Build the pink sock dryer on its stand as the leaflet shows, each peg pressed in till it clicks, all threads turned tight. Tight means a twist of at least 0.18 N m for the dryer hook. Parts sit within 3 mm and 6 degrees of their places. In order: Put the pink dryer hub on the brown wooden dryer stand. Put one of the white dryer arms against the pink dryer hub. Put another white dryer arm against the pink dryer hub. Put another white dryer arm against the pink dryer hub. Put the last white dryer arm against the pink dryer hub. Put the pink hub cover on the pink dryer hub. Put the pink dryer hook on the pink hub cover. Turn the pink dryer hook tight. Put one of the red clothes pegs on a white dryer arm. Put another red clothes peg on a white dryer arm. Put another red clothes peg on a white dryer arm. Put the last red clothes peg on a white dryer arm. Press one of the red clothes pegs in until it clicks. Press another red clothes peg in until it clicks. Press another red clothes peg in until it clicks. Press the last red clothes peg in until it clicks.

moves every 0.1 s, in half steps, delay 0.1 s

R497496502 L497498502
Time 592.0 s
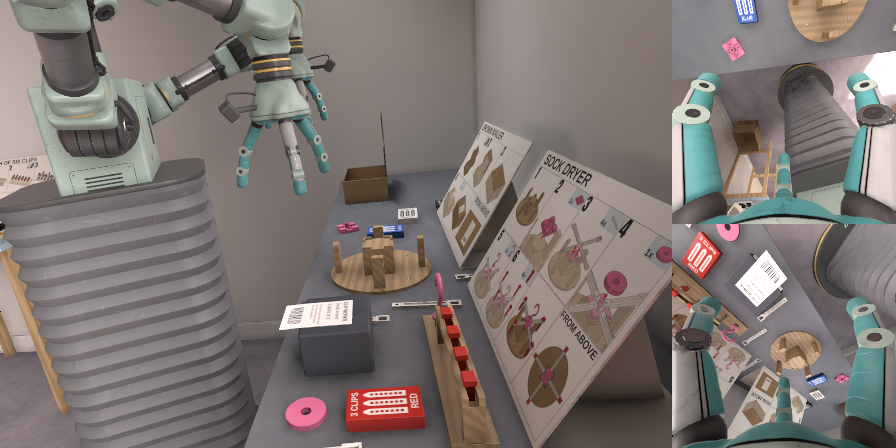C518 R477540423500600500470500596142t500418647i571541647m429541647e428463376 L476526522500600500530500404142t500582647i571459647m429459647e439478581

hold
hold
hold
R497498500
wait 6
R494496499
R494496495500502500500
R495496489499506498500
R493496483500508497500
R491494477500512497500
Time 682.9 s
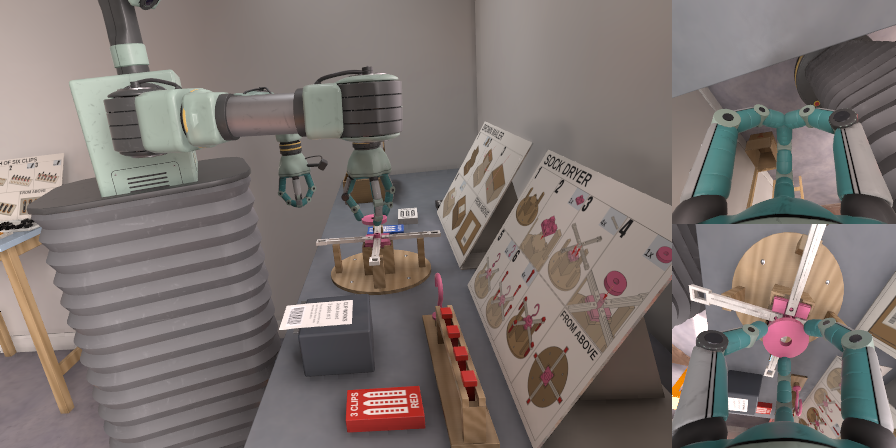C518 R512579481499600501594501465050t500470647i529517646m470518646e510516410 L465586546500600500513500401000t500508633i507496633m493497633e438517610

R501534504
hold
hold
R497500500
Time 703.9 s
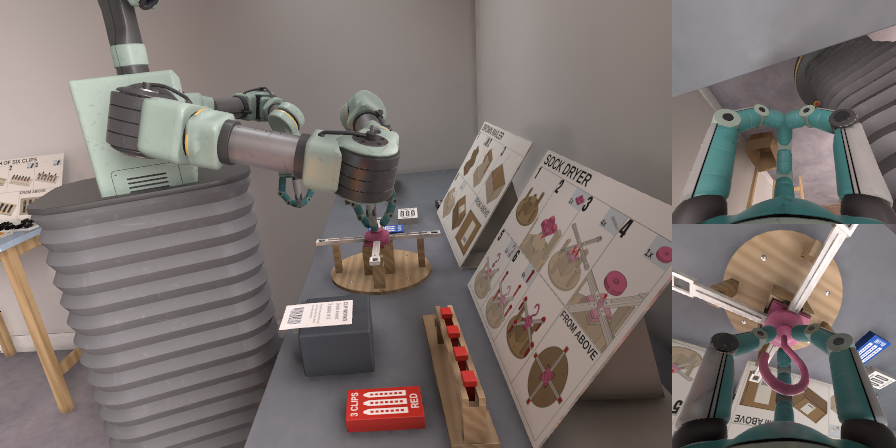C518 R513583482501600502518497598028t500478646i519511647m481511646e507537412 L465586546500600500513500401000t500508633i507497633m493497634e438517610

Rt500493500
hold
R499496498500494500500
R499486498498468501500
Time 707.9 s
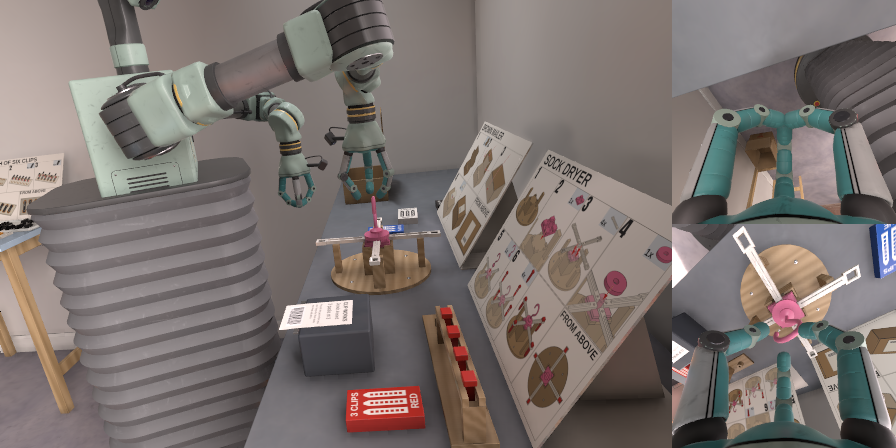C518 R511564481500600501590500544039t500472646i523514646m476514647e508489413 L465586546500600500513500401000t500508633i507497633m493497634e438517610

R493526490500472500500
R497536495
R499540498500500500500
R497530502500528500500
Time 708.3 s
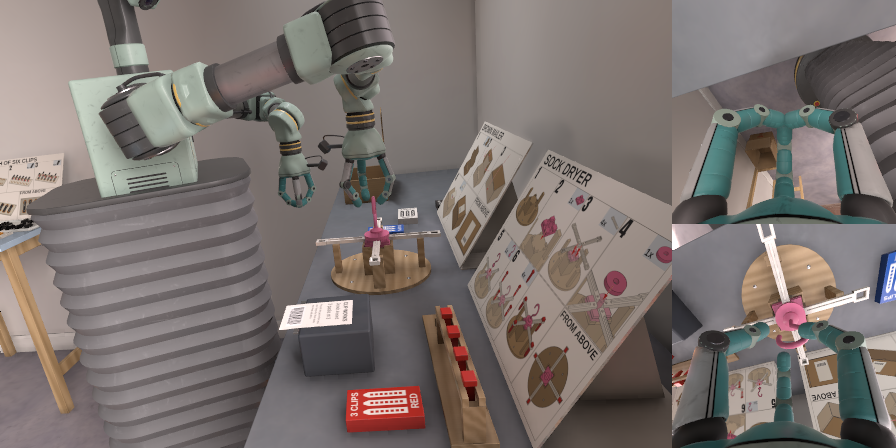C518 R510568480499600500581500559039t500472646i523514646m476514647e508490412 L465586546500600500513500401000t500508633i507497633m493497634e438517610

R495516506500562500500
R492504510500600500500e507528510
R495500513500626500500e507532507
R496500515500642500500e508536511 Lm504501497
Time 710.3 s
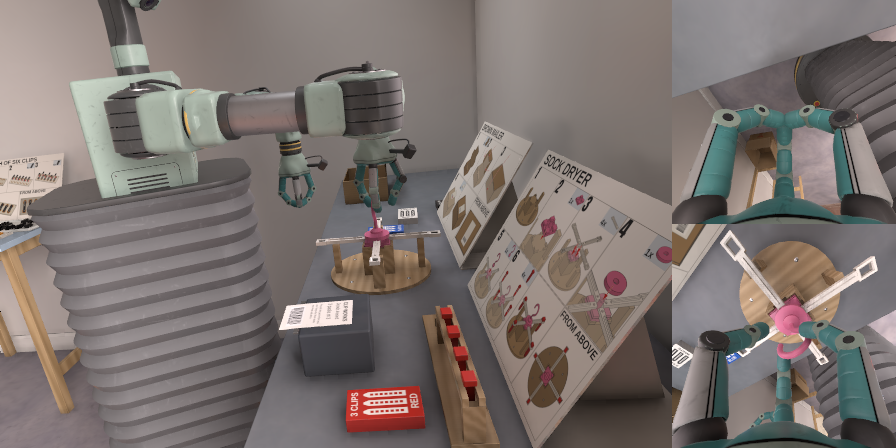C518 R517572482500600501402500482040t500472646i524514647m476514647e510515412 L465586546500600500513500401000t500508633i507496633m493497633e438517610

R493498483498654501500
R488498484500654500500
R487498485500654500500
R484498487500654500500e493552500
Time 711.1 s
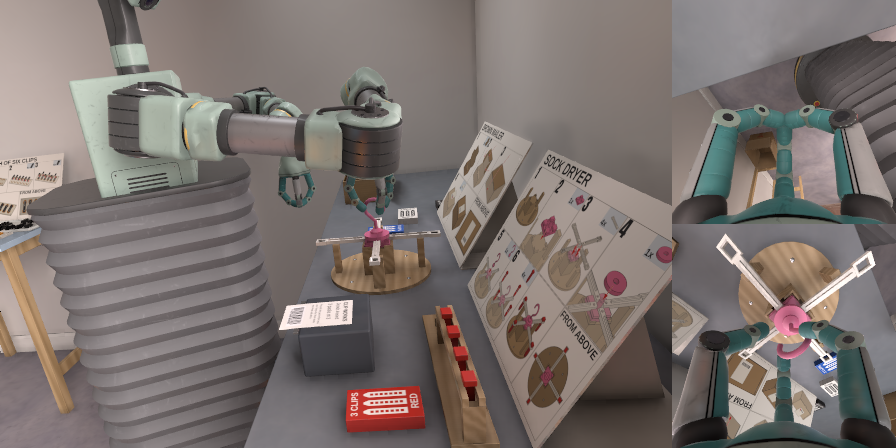C518 R514572478500600501486500599039t500472646i524514647m476514647e508528410 L465586546500600500513500401000t500508633i507496633m493497633e438517610

hold
R496498501500520500500
R497498500
hold
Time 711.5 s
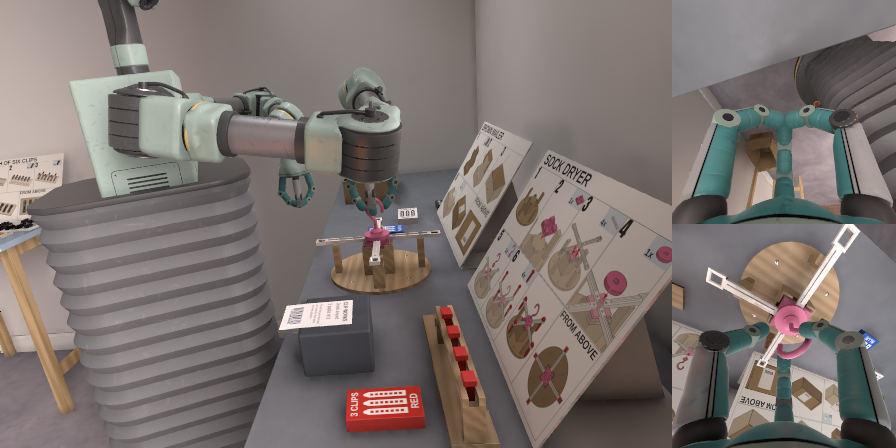C518 R513572478500600500513500599039t500472646i524514647m476514646e508529410 L465586546500600500513500401000t500508633i507496633m493497633e438517610

Rm501500500
R499498498500494500500
R502498499500468500500i499500499 Lm505502497
R504496499500436500500
R510482500500398500500m500499500
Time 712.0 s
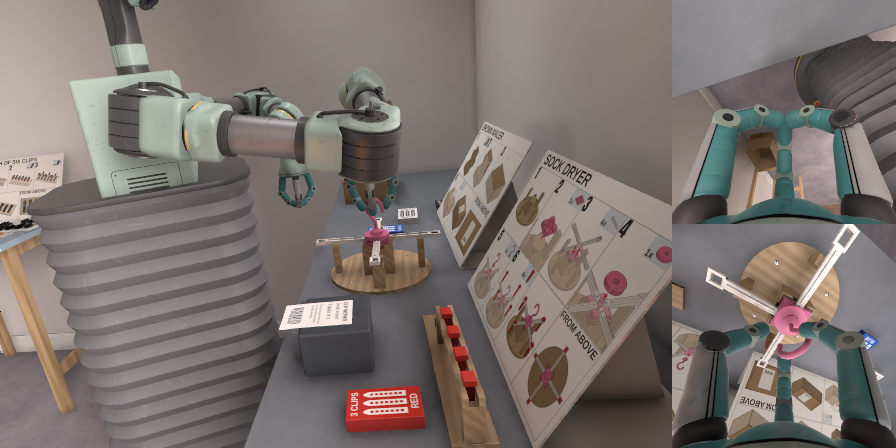C518 R513572478500600500510500600039t500472646i524514647m476514647e508529410 L465586546500600500513500401000t500508633i507496633m493497633e438517610

R512468504500370500500i501500500m499500500
R511458509500352500500
R509454516500344500500
R502464520502340499500
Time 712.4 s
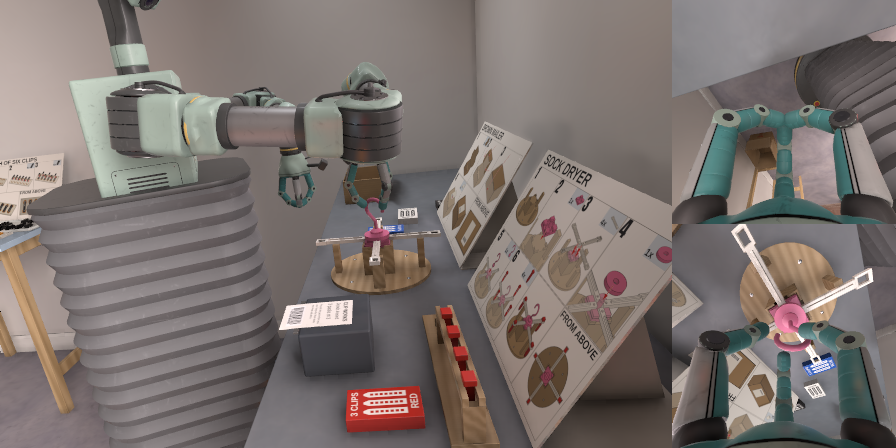C518 R515569479500600500451500587039t500472646i523514646m476513646e509521410 L465586546500600500513500401000t500508633i507497633m493497633e438517610

R495478521502340499500
R488490518502340499500
R483494514500340500500
R480496507500340500500
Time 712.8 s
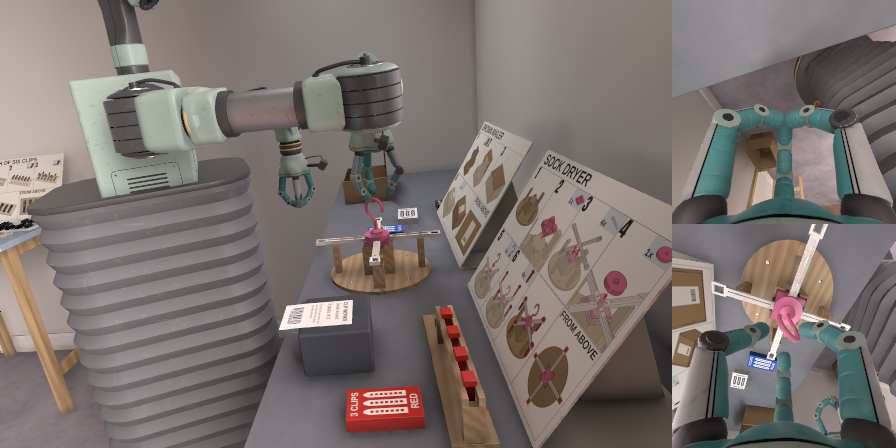C518 R515565482500600500402500521039t500472646i524514646m476514647e510511412 L465586546500600500513500401000t500508633i507497633m493497633e438517610

R478496501500340500500
R478498493502340499500e497472492
R479498488502340499500e496474491
R485498482502340499500
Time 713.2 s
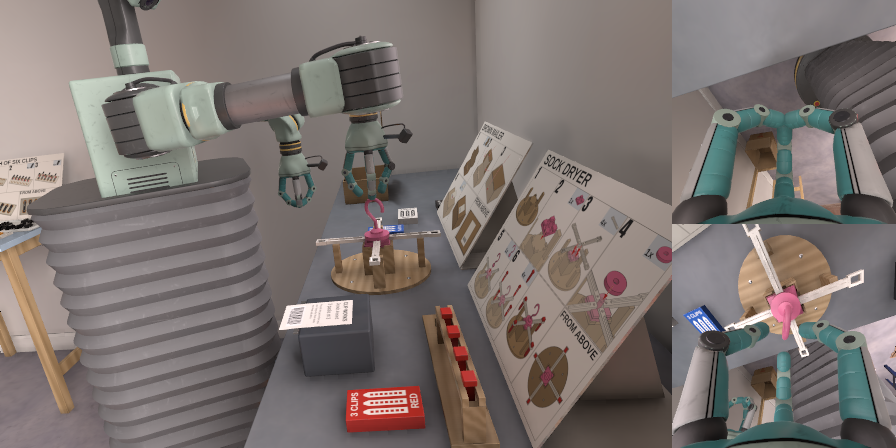C518 R512565483500600500420500440039t500472646i524514646m476514647e510505413 L465586546500600500513500401000t500508633i507497633m493497633e438517610

R489498478500340500500
R497496478500338500500
R503500480500338500500
R511512485500340500500
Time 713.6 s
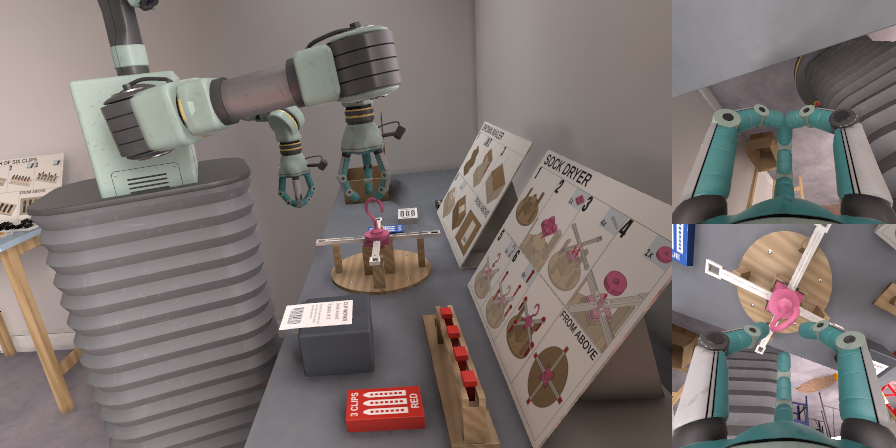C518 R510565480500600500493500400039t500472646i524514646m476514647e509500410 L465586546500600500513500401000t500508633i507497633m493497633e438517610

R514526488500342500500
R514536492500356500500
R511540495502382499500
R503528498502446499500
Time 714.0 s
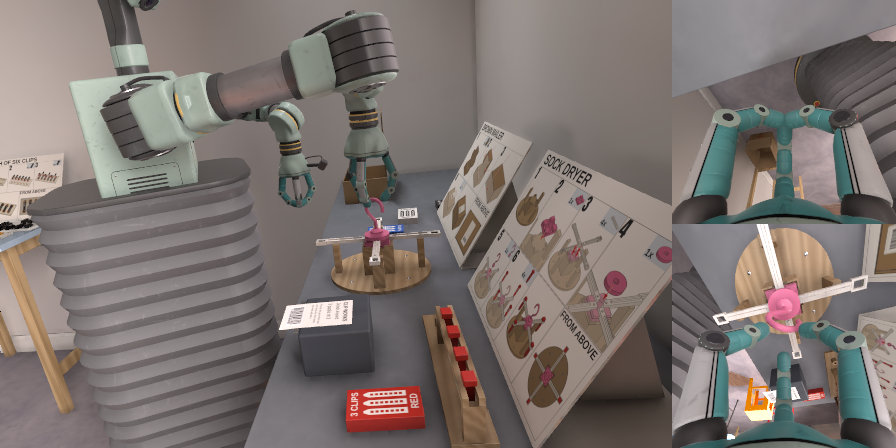C518 R512568478500600500570500428039t500472646i524514646m476514647e509497409 L465586546500600500513500401000t500508633i507497633m493497633e438517610

R494516499500516500500
R488506501500582500500
R483500504500624500500
R483500507500646500500
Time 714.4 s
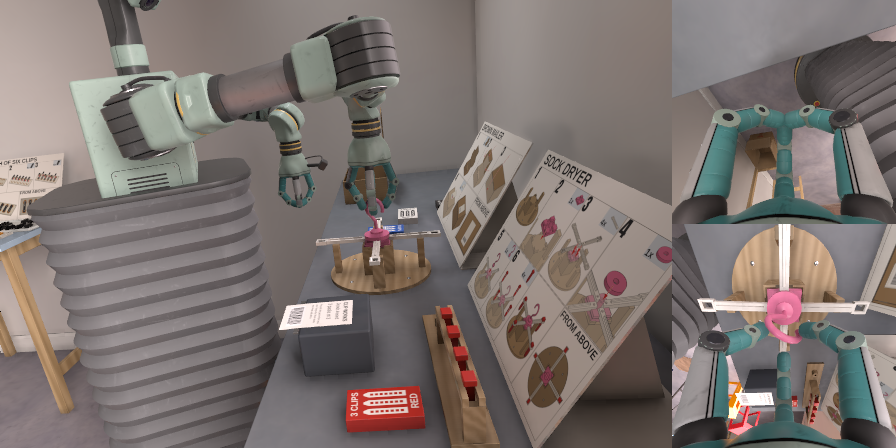C518 R513572478500600500577500436039t500472646i524514646m476514647e509499409 L465586546500600500513500401000t500508633i507497633m493497633e438517610

R484498509500654500500
R486498512500656500500i499500501
R489498515500658500500t500500501
R492498516500658500500
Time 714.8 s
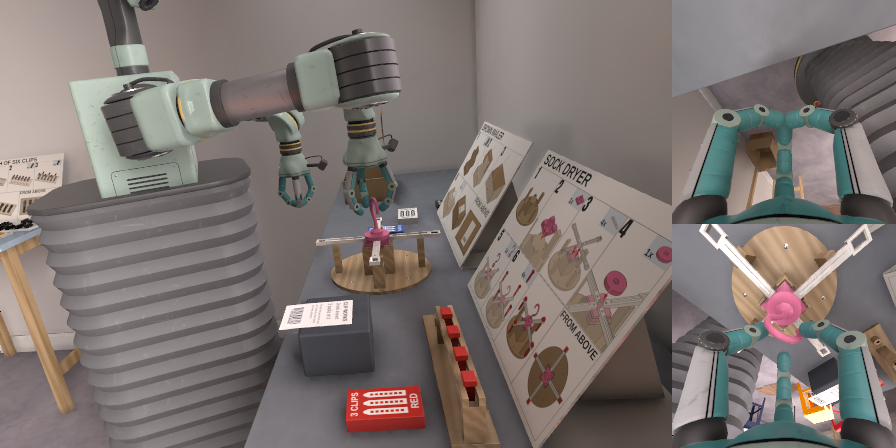C518 R511572480500600500509500400040t500472646i525514646m476514647e509504410 L465586546500600500513500401000t500508633i507497633m493497633e438517610

R497500517500660500500e506548515
R502498516500660500500
R504500517500660500500
R508500514501658502500
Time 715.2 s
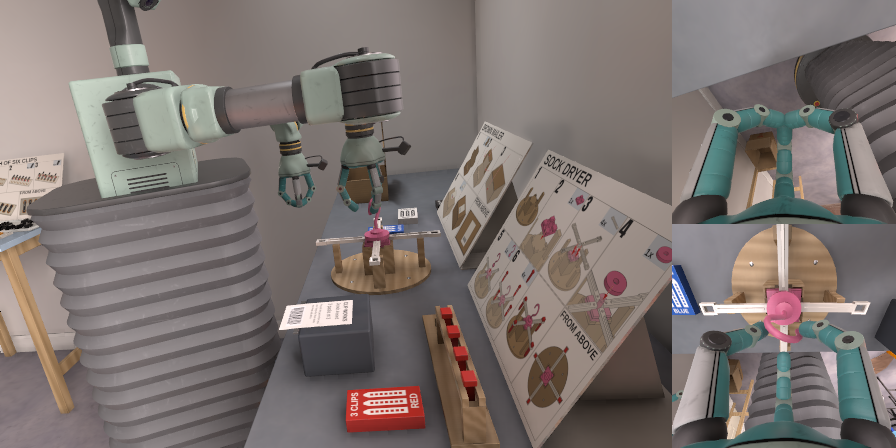C518 R510572483500600500432501427040t500472647i524514647m476514647e510510412 L465586546500600500513500401000t500508633i507497633m493497633e438517610

R510500510501658502500i499499499
R513498508501658502500
R515498504498658501500t500499499
R516498501498658501500
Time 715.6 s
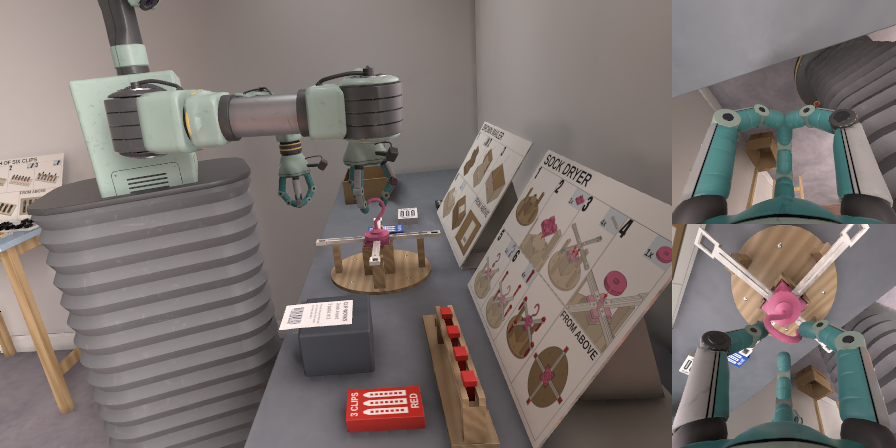C518 R512572485500600501400500503039t500473647i524514647m476514647e511517414 L465586546500600500513500401000t500508633i507497633m493497633e438517610

R516498498498658501500
R515498494500658500500i498500499
R513498491500658500500e493550505
R511498488500658500500
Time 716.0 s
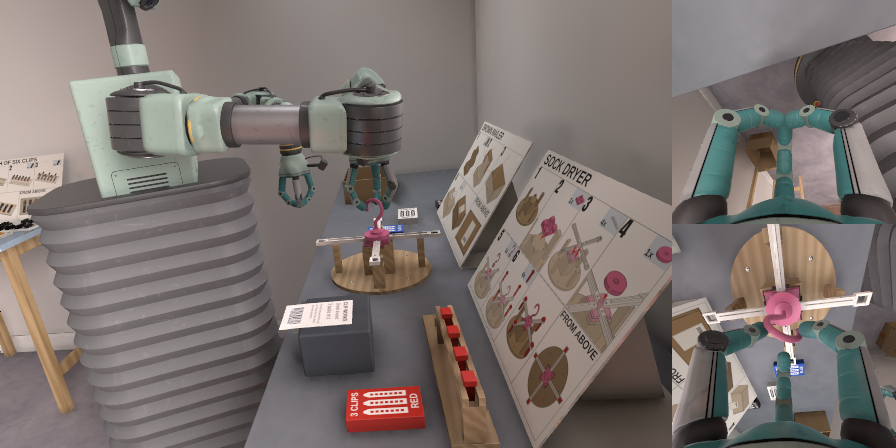C518 R514572485500600500436500577040t500472646i524514647m476514647e510523415 L465586546500600500513500401000t500508633i507497633m493497633e438517610

R508498484500656500500t500502500i496498499m504498499
R506498484500642500500t500507498i491495497m510495496e494530495
R504500485500622500500t500511496i486492494m514492494e495520493
R500498490500584500500t500508497i489494495m509495496
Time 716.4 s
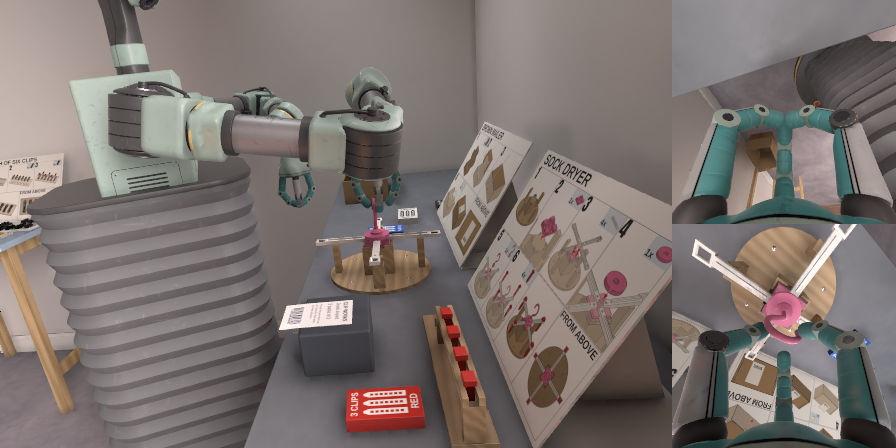C518 R516572483500600501513499599035t500473646i522513646m479512645e509530415 L465586546500600500513500401000t500508633i507497633m493497633e438517610

Rt500503500i495497499m503498500
Rt500499501i500500501m498501502
Rt500498502i502501502m496502503
R499498498
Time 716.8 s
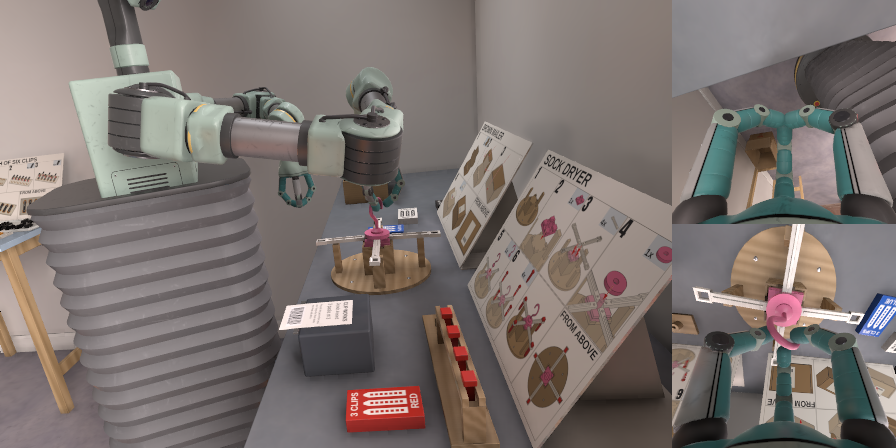C518 R517572482500600501547499588019t500480644i515508643m487507643e509531414 L465586546500600500513500401000t500508633i507497633m493497633e438517610

Ri502502502m497502502
R499498498500494500500t500499501 Lm505501497
R497498502500470500500
R496496505500436500500t500496501i505504501m494503501
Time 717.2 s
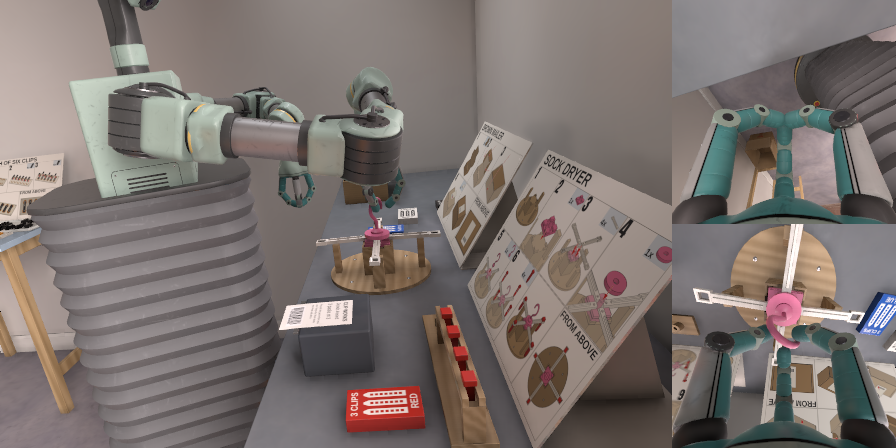C518 R517572482500600501547500588024t500478646i517509645m484509645e509531414 L465586546500600500513500401000t500508633i507497633m493497633e438517610

R495484511500398500500t500495501i507504501m493504501
R492470513500370500500
R488458511502352499500
R485454506502344499500t500499500
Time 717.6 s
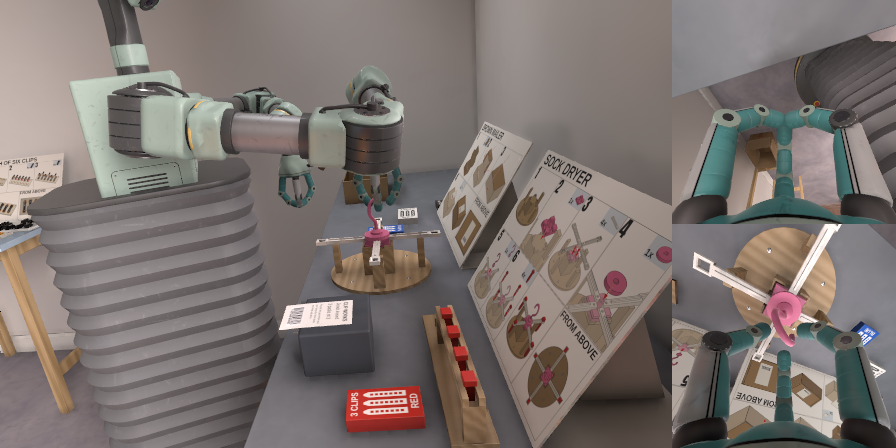C518 R516571483500600500505500600036t500474647i523513647m478513646e510526415 L465586546500600500513500401000t500508633i507496633m493497633e438517610

R486464500502342499500
R488478496500342500500
R489490495500342500500
R491496494500340500500
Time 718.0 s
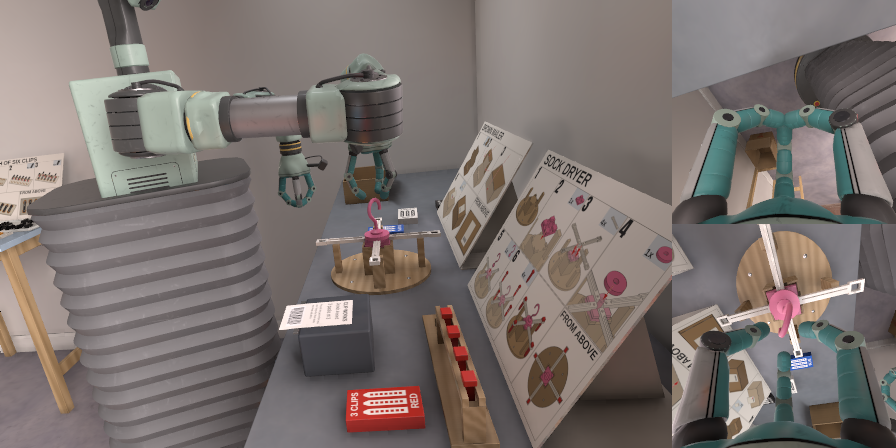C518 R515565484500600501430500571039t500473647i524514647m476514646e511516414 L465586546500600500513500401000t500508633i507496633m493497633e438517610

R494496495502340499500
R495498496502340499500
R496498498502340499500
R497498500500340500500e499470506
